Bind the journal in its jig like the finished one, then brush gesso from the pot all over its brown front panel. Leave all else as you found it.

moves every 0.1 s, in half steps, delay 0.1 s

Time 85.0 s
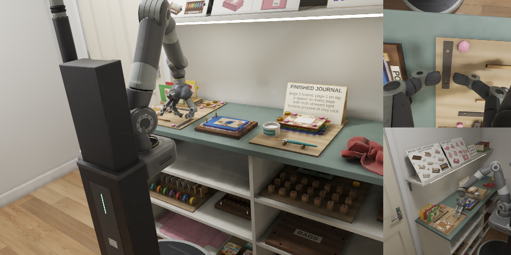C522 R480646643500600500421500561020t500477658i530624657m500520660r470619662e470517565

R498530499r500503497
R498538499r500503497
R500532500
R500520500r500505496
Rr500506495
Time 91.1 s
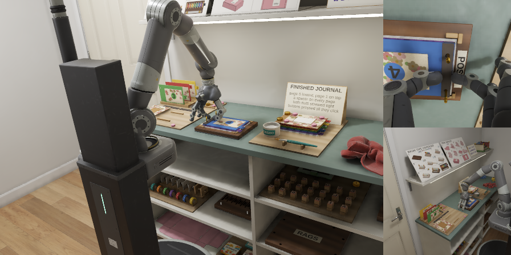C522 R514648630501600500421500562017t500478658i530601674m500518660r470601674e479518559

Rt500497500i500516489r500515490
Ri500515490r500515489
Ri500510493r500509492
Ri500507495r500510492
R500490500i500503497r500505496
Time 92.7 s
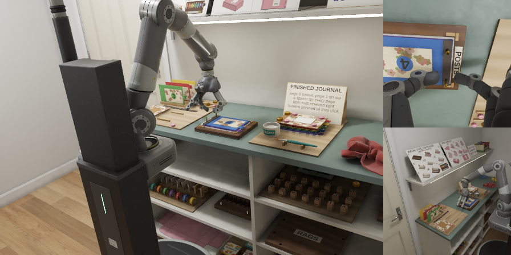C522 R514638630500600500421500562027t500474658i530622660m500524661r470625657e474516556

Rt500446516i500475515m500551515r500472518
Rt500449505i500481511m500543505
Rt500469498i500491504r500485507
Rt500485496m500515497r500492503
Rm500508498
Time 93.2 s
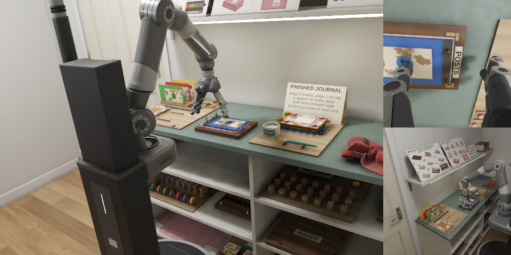C522 R514638630500600500421500562147t500413678i530591680m500583680r470595677e474516556

hold
R499492504503504503500t500506499i500493498m500492500r500492500
R497482514508514507500t500510500i500489498m500488500r500488500
R494474523512524513500t500510499i500490497m500489499r500489499
R491468533519532519500t500509499i500496497m500490499r500490499
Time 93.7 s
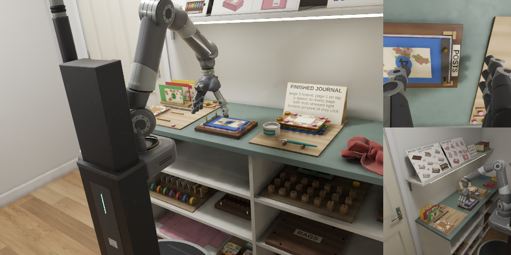C522 R514636631497600503425496566143t500415677i530581681m500582679r470582679e473516556

R489468543521538524500t500507499i500492498m500489499r500489499
R487474549520540528500t500507499i500490499m500488500r500488500
R485484554519540532500t500507500i500489500m500488500r500487500
R483492562519542536500t500508500i500488500m500487500r500487500
R481496567518542540500t500508500i500487500m500488500r500487500
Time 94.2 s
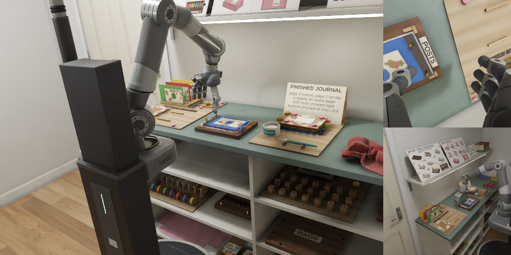C522 R510628644479595524457469584114t500427676i530568678m500564678r470564678e476517554

R480500576517544544500t500509500i500488500m500488500r500487500
R477504579515544550500t500509500i500488500m500488500r500487500
R476504581514542551500t500510500i500488500m500488500r500488500e574542507
R479504579513540555500t500511500i500488500m500488500r500488500e578548508
R477506579512536557500t500511500i500488500m500488500r500488500
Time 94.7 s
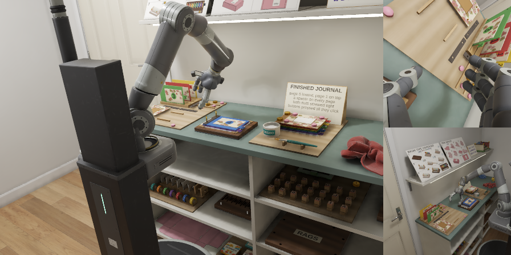C522 R503628665457576549512451586084t500438676i530549678m500545678r470544678e492525557

R477508579508532558500t500511500i500488500m500488500r500488500
R476512574506528557500t500511500i500488500m500488500r500488500
R480518565506524555500t500512500i500488500m500488500r500488500
R484524554504520550500t500512500i500488500m500488500r500489500
R487532544503516546500t500512500i500489500m500495500r500495500
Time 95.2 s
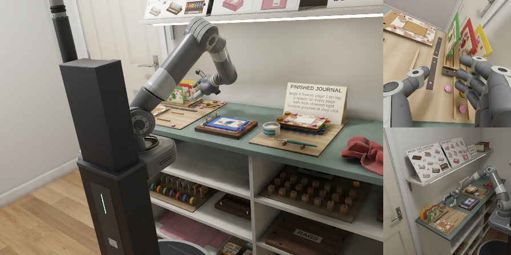C522 R497630686441544568559466573050t500454676i530531678m500527678r470526678e512542563

R486540535502512543500t500512500i500495500m500496500r500496500
R483540532500510536500t500513500i500496500m500498500
R472530531502506526500t500513500
R466518531501504515500t500502499m500498500r500499500
R469508527t500503498i500497499m500497499r500498499
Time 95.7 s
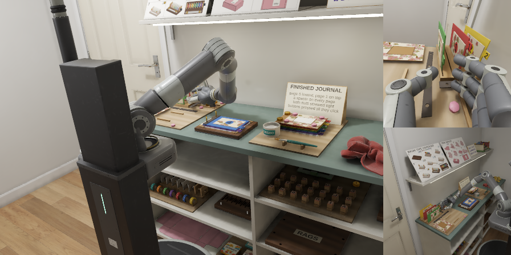C522 R492638697437521574574490566025t500472676i530520678m500520678r470519678e525562569

R476502519t500501500i500499500m500501500r500501500
R483498511t500505500i500499500m500499500r500499500
R492500504500500500500t500506499i500499500m500499500r500498500
R497500501
Rt500499500i500501500m500501500r500501500
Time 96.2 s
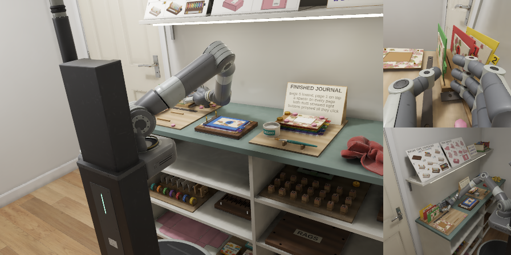C522 R486639702437520575575493566018t500477675i530519678m500518678r470518678e525564573

Rt500501500i500499500m500499500r500501500
Rt500500501i500501500m500501500r500502500
R494500506i500499500m500499500r500499500
R480498516t500503500i500498500
R469498523t500500501i500501500m500501500r500501500
R469500523
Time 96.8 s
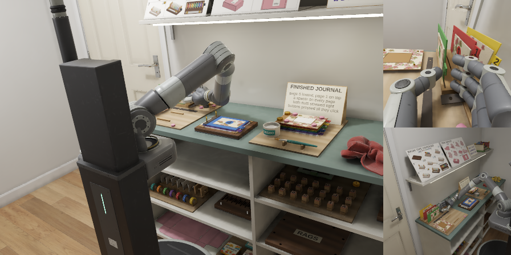C522 R484639703437520575575493566016t500479675i530518678m500518678r470518678e524564574

R474500519
R483500513
R489500509
hold
hold
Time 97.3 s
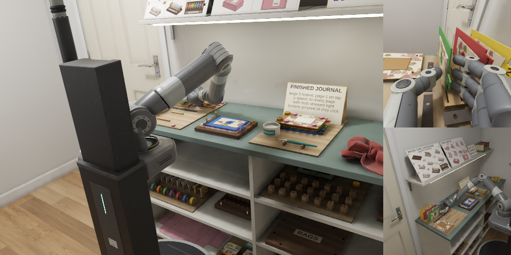C522 R478639708437520575575493566018t500478676i530519678m500519678r470519678e523565578

hold
Rt500506499i500495500m500496500r500496500
hold
Rm500496500r500496500
Rt500505500i500495500m500496500r500496500
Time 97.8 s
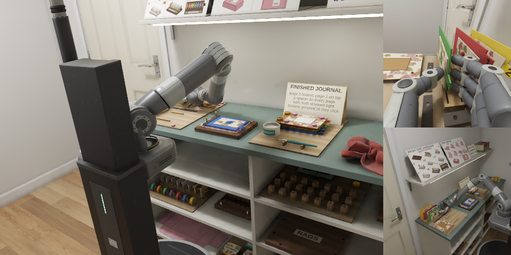C522 R478639708437520575575493566010t500482676i530515678m500516678r470516678e523565578

Ri500495500m500496500r500496500
Rt500504500i500495500m500496500r500496500
Rt500499500i500501500m500496500r500496500
Rm500495500r500496500
Rm500501500r500496501
Rt500508497i500495498m500498498r500498499
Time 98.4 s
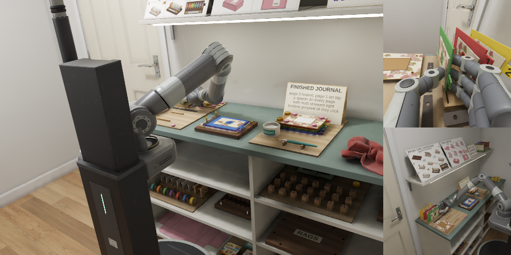C522 R478639708437520575575493566004t500484676i530513678m500511678r470511678e523565578

Rt500521491i500488496m500491496r500493496
Rt500530484i500483493m500484493r500486493
Rt500531482i500483492m500483492r500484492
Ri500483492m500483492
Rr500484492
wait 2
R500484500
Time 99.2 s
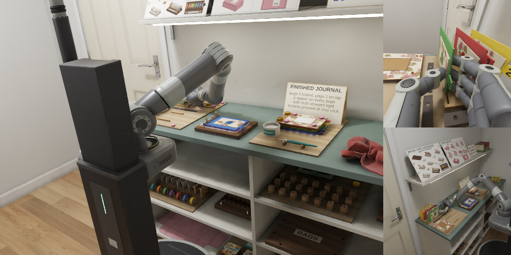C522 R478639708437520575575493566000t500487675i530511677m500510677r470510677e523565578

R501470498
R506462494
R517462487
R538470471
R556480456
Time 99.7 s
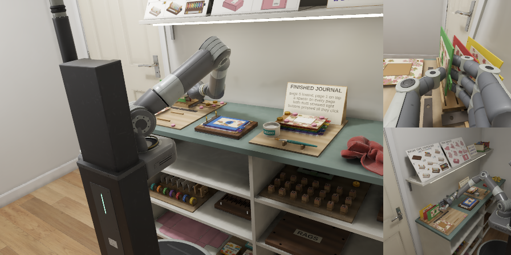C522 R481631706437520575575493565000t500487675i530511677m500510677r470510677e521559575

R573484441
R585484432
R585484432
R577486436
R567488441496498505500
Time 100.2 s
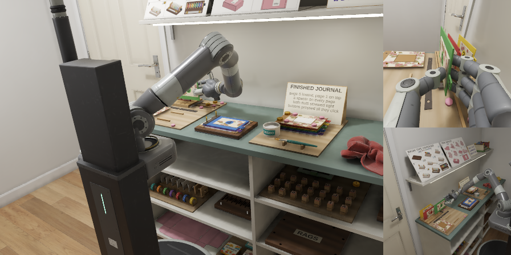C522 R502626689437520575575492565000t500487675i530511677m500510677r470509677e522554562

R559490444493498508500
R551494444490498511500
R544496441484498516500
R540496433475498523500
R540498423466498531500
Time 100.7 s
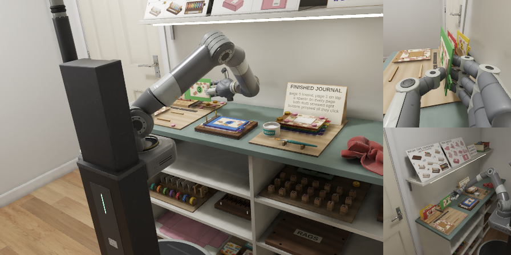C522 R517624672434521572575508566000t500487675i530511677m500510677r470509677e523552553

R542498411458498536500
R545500399452498541500
R545500395450498542500
R547500396448500541500
R546504397448500539500
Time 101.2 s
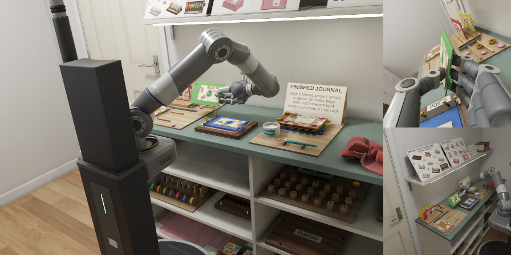C522 R529624645426526562563559551000t500487675i530511677m500510677r470509677e521549548

R544508397446498539500
R544516397445498538500
R543522401445498536500
R540528410451498532500
R536530421455500527500
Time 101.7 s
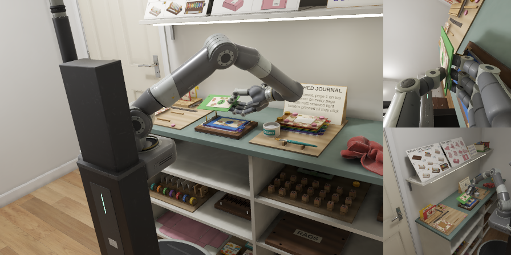C522 R541627617417527549536593510000t500487675i530511677m500510677r470509677e525554545

R524524443466500520500
R515516463478498514500
R508510482489498509500
R505506491494498504500t500529484i500482492r500483492
hold
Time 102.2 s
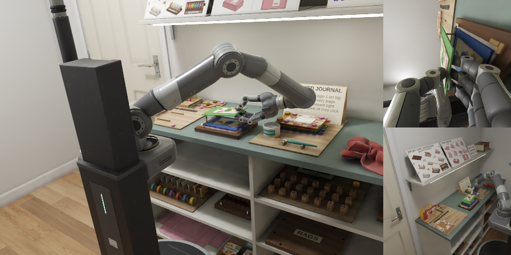C522 R547632605413526543523596487000t500487675i530511677m500510677r470509677e529561542

hold
hold
R500506500503500499500
R501514498
R501514498503502499500
R500512500
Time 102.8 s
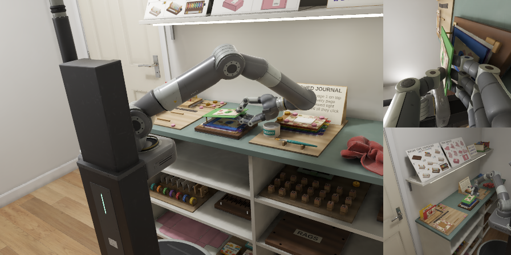C522 R547634604413526543523597488000t500487675i530511677m500510677r470509677e530563542

R500512500497500497500
R499512502496500494500
R497508501493500491500
R496506501491500489500
R497504503
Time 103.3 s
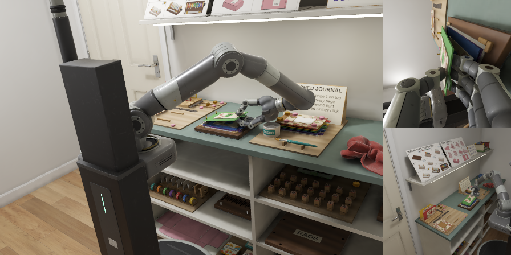C522 R547637604415533542528595484000t500487675i530511677m500510677r470509677e529561544

R499502502499500497500
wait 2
Rt500522489i500487494m500488495r500487494
Rt500508497i500495498m500496498r500495498
Rt500499500i500501500m500501500r500501500
Rt500498500i500502500m500502500r500502500
Rt500497500i500503500m500503500r500503500
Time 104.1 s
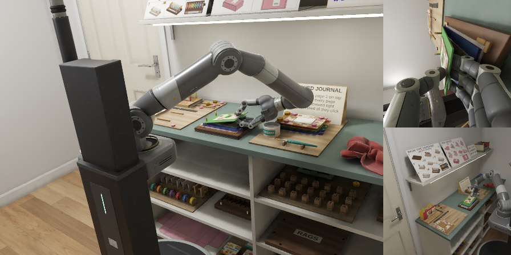C522 R546638605416535541530594483003t500485676i530512678m500512678r470511678e528559545

Rt500496500i500504500m500504500r500504500
Rt500488500i500511500m500511500r500512500
Rt500490500m500510500
Ri500509500
Ri500508501r500507501
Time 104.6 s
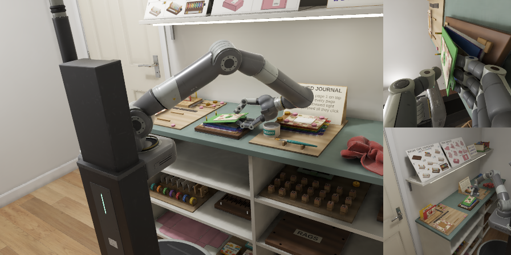C522 R546638605416535541530594483024t500475676i530519677m500522678r470520677e528559545

R500502500498500499500i500508501m500502500r500506501
R497500501496500494500i500508501r500507501
R495496502493500491500i500508501
R495492502491500489500i500506501r500506501
R495494502489498488500i500504501
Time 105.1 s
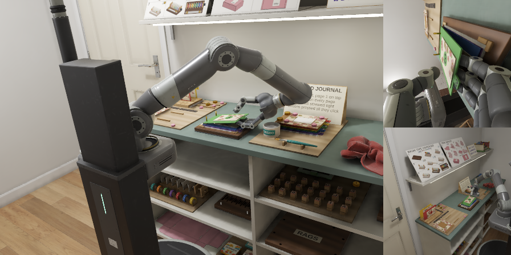C522 R546637605418541540535591479028t500473676i530527678m500525678r470525678e526556546

R497494503489498488500i500500501r500501501
R499496502489500488500i500497500r500498500
R503498499490500486500i500496500r500497500
R504498495488500485500
R507500492485500482500i500498500r500498500
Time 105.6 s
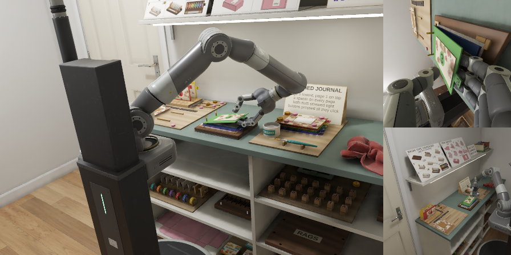C522 R546636605424555535546583470028t500473676i530526678m500525678r470526678e520548550

R511502491486500480500
R514502490486500480500
R515504486484500480500
R518502485481500476500
R520500484481500476500
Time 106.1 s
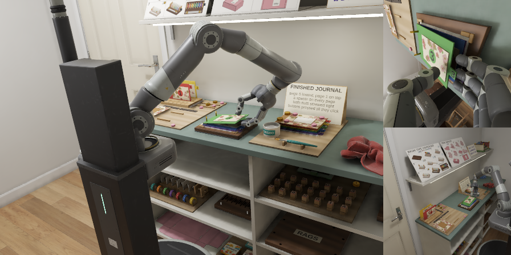C522 R550638602436572526560568459028t500473676i530525678m500525678r470525678e514541553

R520486486484500480500
R517472487488500485500
R503466497494502487500
R486470510498504489500
R464482525501510484500
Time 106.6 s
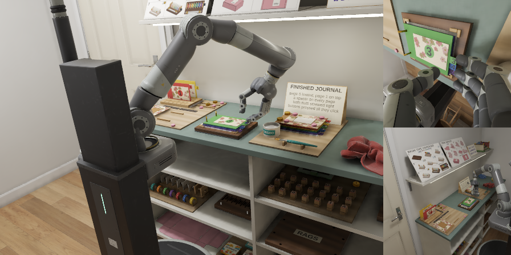C522 R553632599449584518570552451028t500473676i530525678m500525678r470525678e505534556

R450494535503516478500
R451498532505514480500
R464498524505510487500
R480500514503508492500
R491500507501504496500
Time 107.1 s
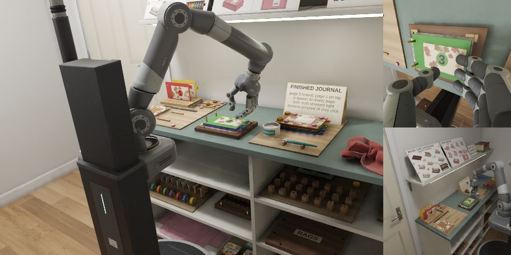C522 R543631607465590525571543445028t500473676i530525678m500525678r470525678e488522555

R497500503
hold
hold
Rt500499501m500500501r500501500
Rt500490504i500514503m500509503r500514503
Rt500469507i500539506m500530506r500546504
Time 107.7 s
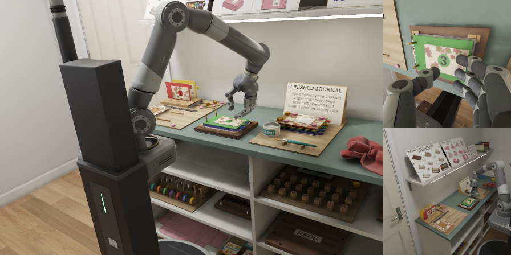C522 R542631607466590526571543444029t500473676i530525678m500525678r470525678e486521554

Rt500449503i500571495m500548503r500574493
Rt500445496i500572483m500551497r500579477
Rt500462494i500557476m500537494r500555475
Rt500479494
Rt500490497i500515488r500510492
